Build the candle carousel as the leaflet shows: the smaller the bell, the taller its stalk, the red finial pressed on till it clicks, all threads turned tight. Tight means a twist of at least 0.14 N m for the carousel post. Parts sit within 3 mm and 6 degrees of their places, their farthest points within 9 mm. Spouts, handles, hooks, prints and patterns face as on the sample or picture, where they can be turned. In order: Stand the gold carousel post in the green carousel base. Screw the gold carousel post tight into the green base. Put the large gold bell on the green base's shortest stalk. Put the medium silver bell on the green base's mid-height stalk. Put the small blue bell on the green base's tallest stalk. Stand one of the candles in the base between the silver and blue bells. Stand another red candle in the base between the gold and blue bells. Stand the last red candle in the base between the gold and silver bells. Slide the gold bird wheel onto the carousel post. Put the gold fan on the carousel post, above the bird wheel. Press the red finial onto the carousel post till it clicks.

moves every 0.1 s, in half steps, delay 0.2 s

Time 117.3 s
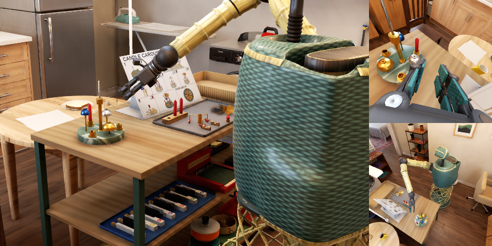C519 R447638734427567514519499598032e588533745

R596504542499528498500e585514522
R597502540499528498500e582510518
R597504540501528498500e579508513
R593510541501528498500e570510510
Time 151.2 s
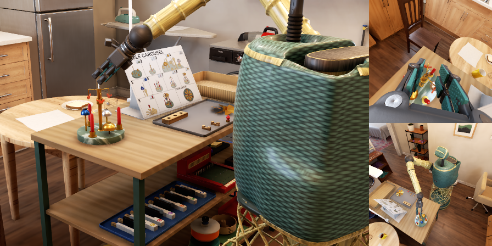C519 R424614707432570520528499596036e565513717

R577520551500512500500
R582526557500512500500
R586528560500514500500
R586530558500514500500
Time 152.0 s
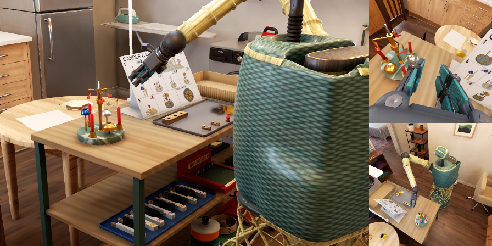C519 R459624731436570533545499589036e593516734

R586528558500514500500
R584530557502514499500
R582530557502514499500
R584528557500514500500
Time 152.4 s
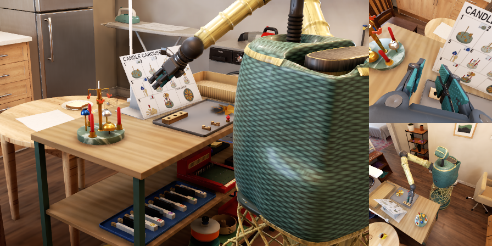C519 R478630744439569540554499584036e610521741

R586528558500514500500
R586530558500514500500
R582528557500514500500
R584528557501514498500
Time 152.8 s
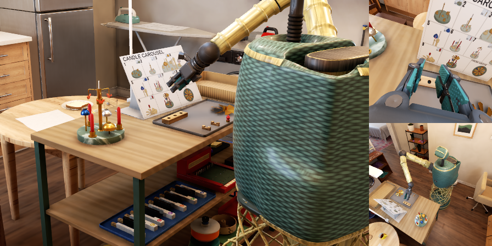C519 R497636757443569546562499578036e627528746

R584528557501514498500e573526507
R584528557502514501500e575530505
R584528557502514501500
R586528558500514500500
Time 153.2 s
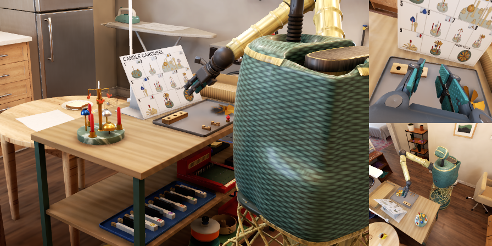C519 R515643769448568551570499572036e645535748

R584528557500514500500
R583528555500514500500
R581526554500514500500
R574524549502514501500
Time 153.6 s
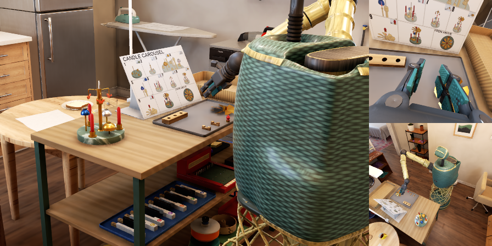C519 R534649782453568556577500564036e662544748

R567522543502514499500
R553516535501512498500
R537510524500510500500
R521506514
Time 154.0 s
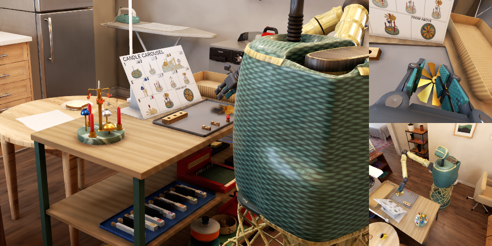C519 R549654792459568561582499557036e675551745

R511504507
hold
hold
hold
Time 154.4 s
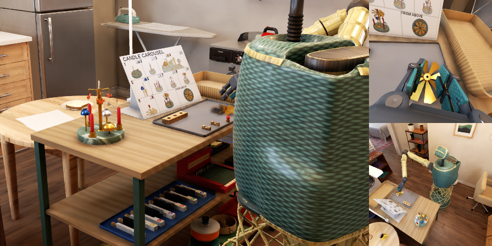C519 R552655794460568562584499554036e678553745

hold
R499504502
R497510503
R495520505500502500500
R494528509
R493530511
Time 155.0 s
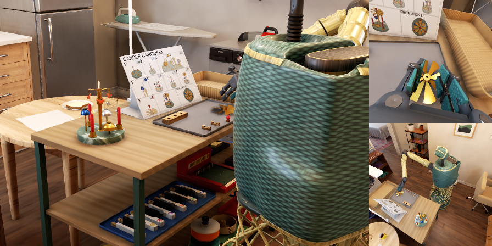C519 R552656795460568562584499554036e676554746

R493528511
R494526509
R494522507
R497516505
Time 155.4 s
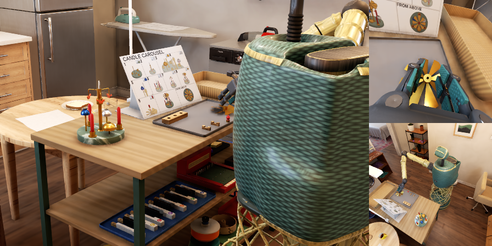C519 R551663797461568562584499554036e673558749

R497508503
hold
hold
hold
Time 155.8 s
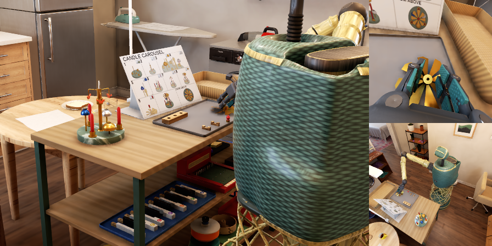C519 R550666798461568562584499554036e671559750

hold
R499500498500500500464
hold
hold
R500498500
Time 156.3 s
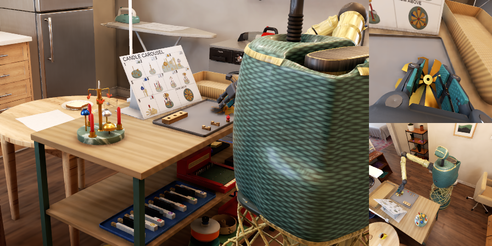C519 R550666798461568562584500554026e671559750

hold
hold
hold
R499496498
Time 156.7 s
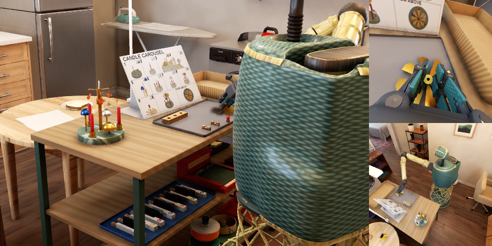C519 R550666798461568562584500554020e671559750

R499492498
R497482497e495482495
R491472494
R479462484501498498500
R465456474501496498500
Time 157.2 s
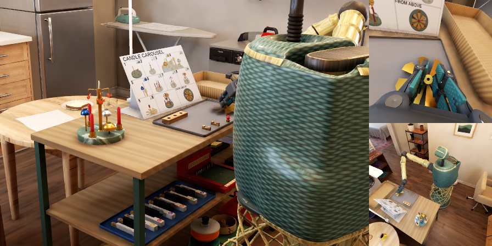C519 R549663798461568562584500554020e671556749

R446458463500492500500
R428458452500490500500
R422460444500490500500
R418460443500490500500
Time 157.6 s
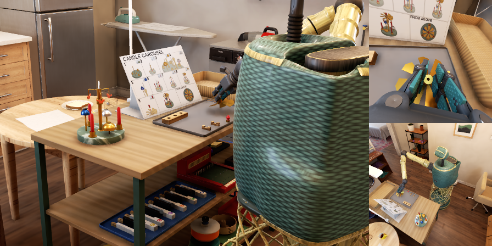C519 R538654790458568560581499558020e662548749

R418460443500490500500
R418460443500488500500
R416460441500488500500
R416460441499488502500e426458491
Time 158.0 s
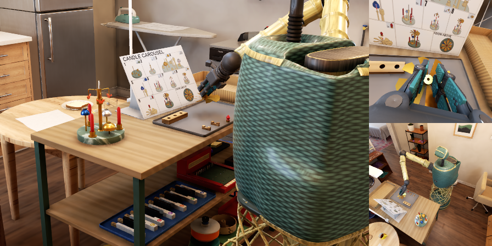C519 R520645778454568557577499564020e647539749

R416460441499490502500
R418460443500490500500
R418460443500488500500
R420460444500488500500
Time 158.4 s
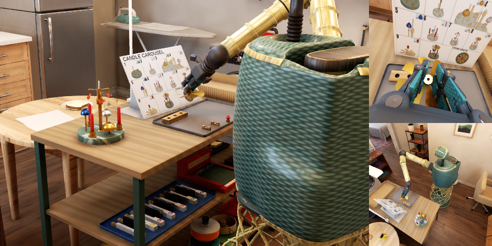C519 R502637765449568553571499570020e630529747

R420460444500490500500
R418460443499490502500
R418460443499488502500
R420460442500488500500
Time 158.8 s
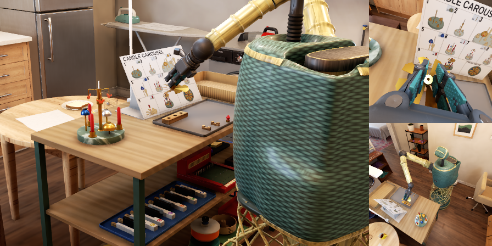C519 R484628753445568549566499575020e614522742

R418458441500488500500
R416458441500490500500e434470462
R418460443499490502500e435474462
R418460443499488502500
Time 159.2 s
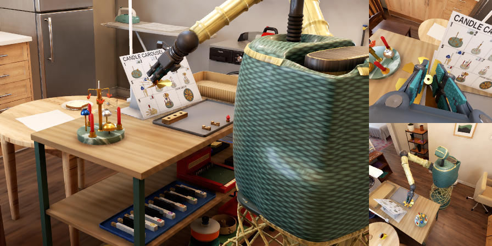C519 R466620740442568544559499581020e599516735

R420460444500488500500
R422462444500490500500
R418460441501490502500
R418462441501488502500
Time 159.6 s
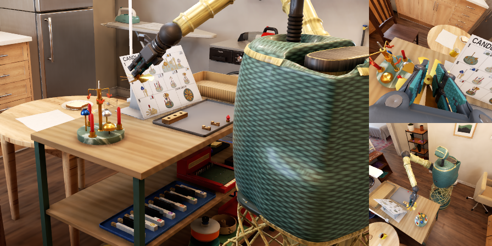C519 R448611728438569539553499585020e585511726

R422464444500488500500
R425472447500490500500
R428482450499490502500
R437494456499490502500
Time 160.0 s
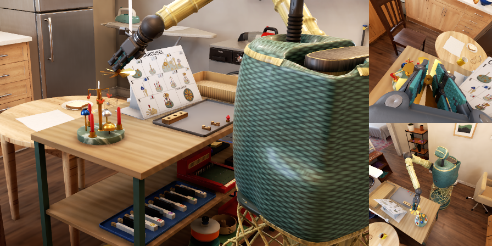C519 R430604715436568534546499589020e573510719

R451500466499492502500
R465506474500494500500
R479504484500496500500
R490502491
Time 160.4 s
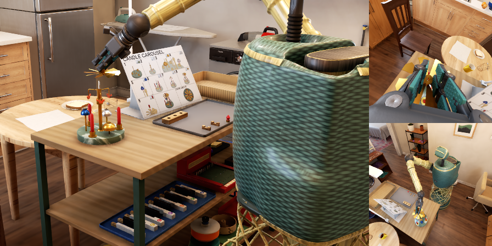C519 R419604707433568530540499592020e563513716

R497500497499498502500
hold
hold
hold
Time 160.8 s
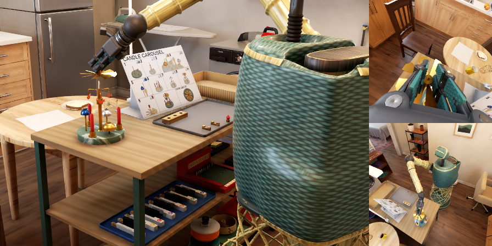C519 R417604706432568529539500592020e562513716

R502504501
R502508501e497498495
R502514501
R501520498
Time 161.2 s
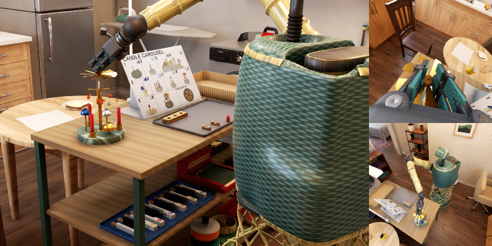C519 R418605707432568529539500592020e562513716

R500524500
R500526500
R500530500
R500530500
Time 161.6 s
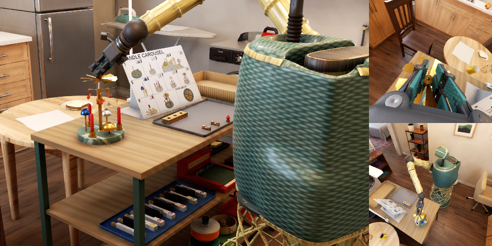C519 R418610707432568529539500592020e560515717

R500526500
R501522498
R501514498
R501508498
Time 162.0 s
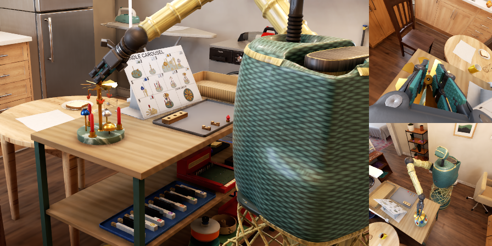C519 R418616707432568529539500592020e558518718

hold
hold
R500500500
hold
R500500500500500500515
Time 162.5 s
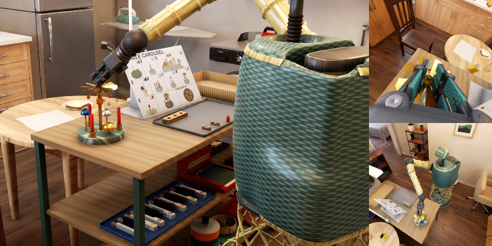C519 R418617707432568529539500592020e558518718

hold
hold
hold
hold
hold
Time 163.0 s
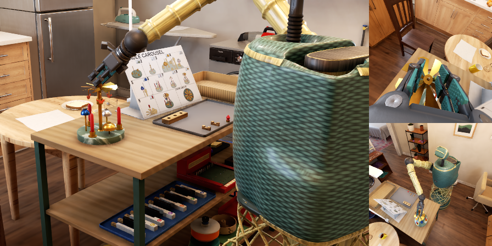C519 R418618707432568529539500592035e558518718

R502498499
R505496497
R514490495
R526484496
R545482504
R563486512500498500500
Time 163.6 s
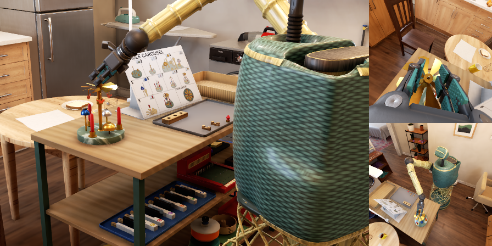C519 R420616706432568529539500592035e561517718

R579496523
R589504532501498498500
R594510537501496498500
R597514538
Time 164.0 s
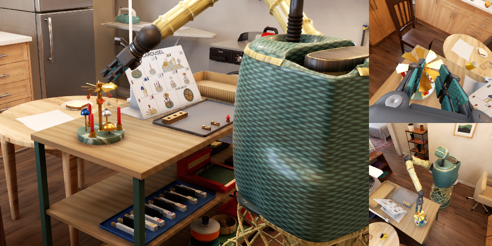C519 R435614709432568528538500593035e576513724

R597522540499498498500
R595526540499496498500e588510536
R596530538e590514536
R596530538501498498500
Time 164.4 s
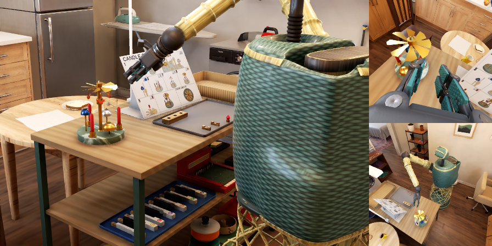C519 R456618718432568526536499593035e596515734

R595532540501498498500
R593532539499496498500
R596532538
R596532538501498498500
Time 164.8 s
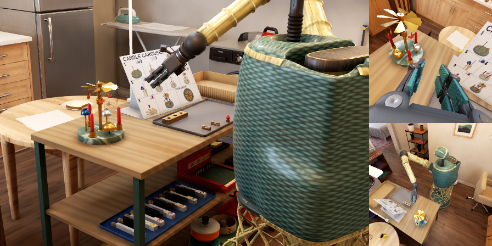C519 R477624726432569525533499594035e617521741

R594532537501498498500
R594532537501498498500
R594534537501496498500
R592536537
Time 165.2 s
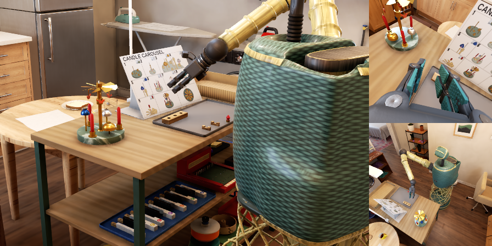C519 R498631735431569523531499595035e640529745

R590538536499498498500
R588540536499498498500
R588544534501498498500e585528483
R588546534501498498500e580526480
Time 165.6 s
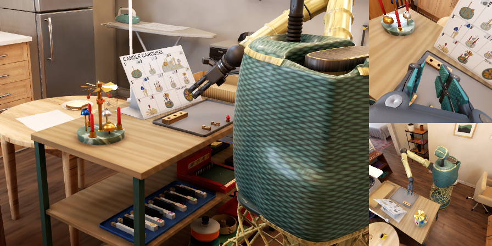C519 R518639743431569521529499596035e662537744

R584544535501498498500
R580542534499498498500
R577536531499498498500
R570528527501498498500
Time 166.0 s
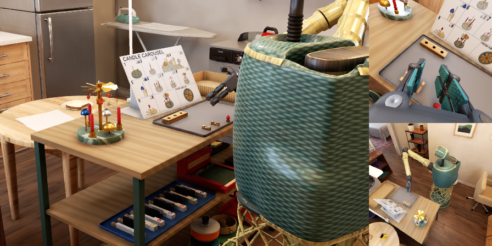C519 R538649750431570520527499596035e679543739

R556518523501498498500
R541512517501498498500
R524508511
R511502505
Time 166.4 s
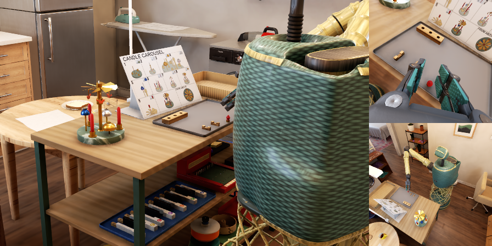C519 R552655756431570518525499597035e687542733

R504500501501500498500
hold
hold
R498504499500500500497
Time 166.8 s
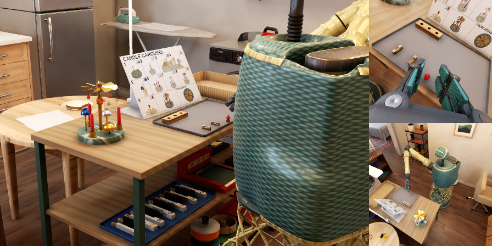C519 R555656757431570518524499597035e688541732

R496512501
R491522502
R487528503
R487530503
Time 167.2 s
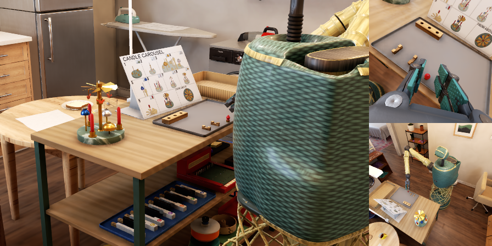C519 R554658757431571518524499597032e688544734

R487530503
R489526501
R491522502
R494516500
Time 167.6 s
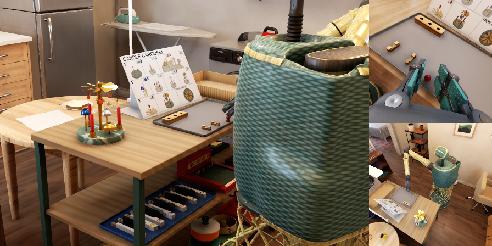C519 R551664758431571518524499597032e687553739

R496510501
hold
hold
hold
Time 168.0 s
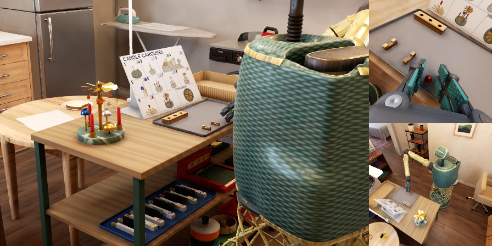C519 R550667758431571518524499597032e687556741

R499500498501500498468
hold
R498500499500500500500
R500498500
hold
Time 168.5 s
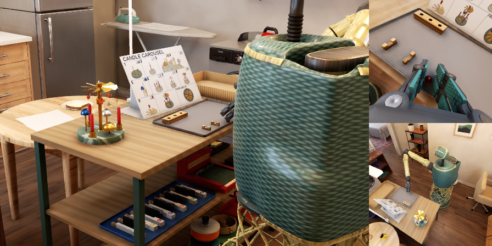C519 R550667758432571518524499597016e686556741

hold
R499500498
hold
hold
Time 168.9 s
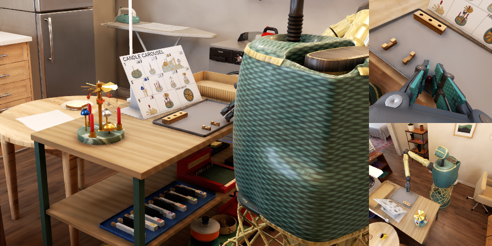C519 R550667758432571518524499597016e686556741

R500496500
R498492499
R497484497
R493474496
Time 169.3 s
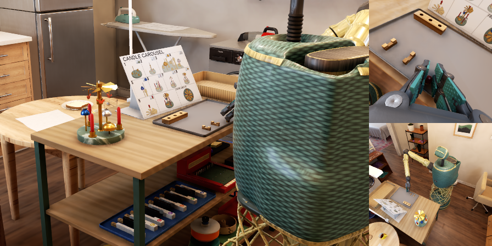C519 R550667758432571518524499597016e686555741

R478462490
R461456483
R440454476500502500500
R425454472
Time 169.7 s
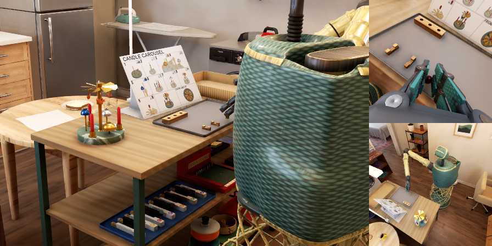C519 R546661757432571518524499597016e682548740

R417456468
R414458465500502500500
R412458464
R412456464
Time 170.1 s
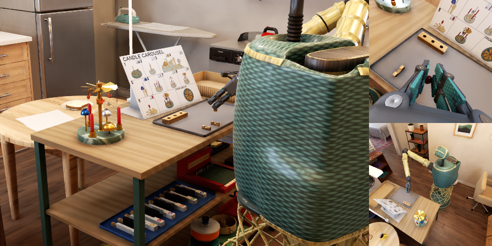C519 R530651751432571519526499597016e667542745

R412456466499500502500
R412456464499502502500
R412458464
R412458466
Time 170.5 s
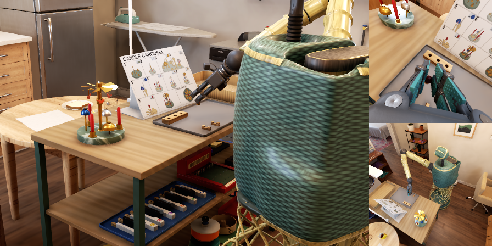C519 R511642743432571519527499596016e647534747

R412458466
R412456464501502502500e408456480
R412456464e410458474
R412456464500502500500e413460471
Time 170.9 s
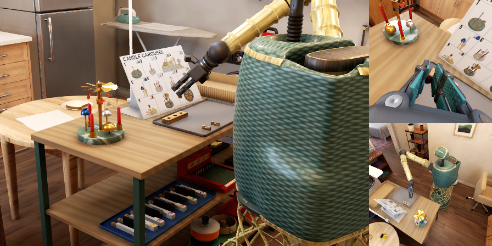C519 R491633735432571520528499596016e626525744

R412458464e414462467
R412458464e417464462
R414458465499502502500e420466458
R414456465e423468455
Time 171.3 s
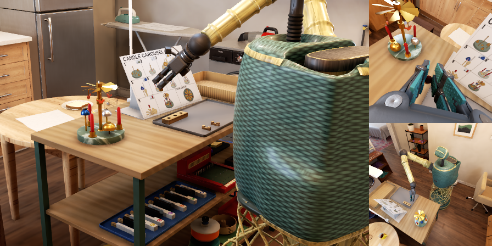C519 R472624728433571521529499596016e607516736

R414456467e423470453
R414458467502502501500e425476453
R412456464
R412458464
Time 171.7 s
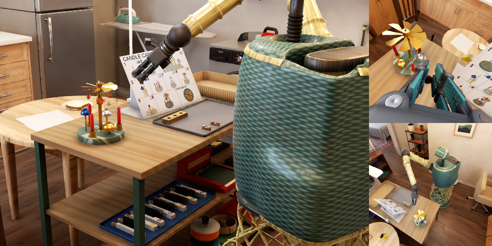C519 R452614720433571522530500595016e590509726

R414462467
R417470468499502502500
R423482469
R432492474
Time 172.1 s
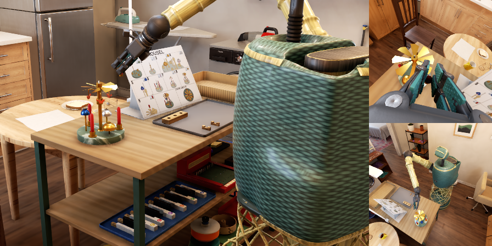C519 R433606713433571523531499595016e574507717

R447500480
R463506484500502500500
R478506490
R489502495
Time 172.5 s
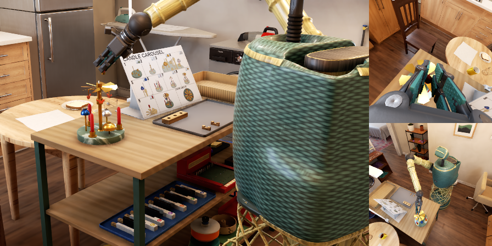C519 R420605707433571523532499595016e564510713

R496500499
hold
hold
hold
